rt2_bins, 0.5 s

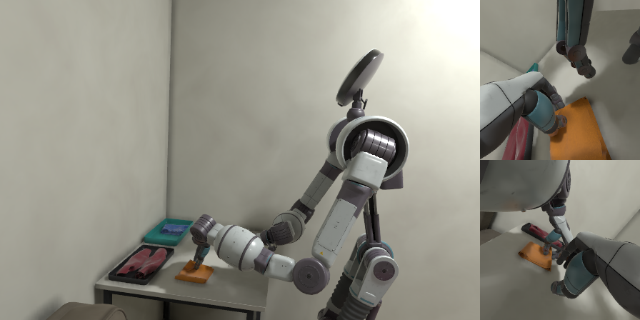R 512 77 74, 45 -6 -89, 88 -13 45, 44, tips 21 26 154, 30 90 155, 6 90 155. L 663 83 35, 25 -2 -97, -12 99 -6, 17, tips 21 -40 153, 30 -77 155, 6 -76 154. Base. Camera 293 1400 704, 16 -98 -14, -98 -17 6

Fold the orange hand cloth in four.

0 128 128 128 128 128 128 160 128 128 128 128 128 128 128 128 128 128 126 131 109 131 128 162 128 140 128 128 116 128 128 116 128 128 128 128
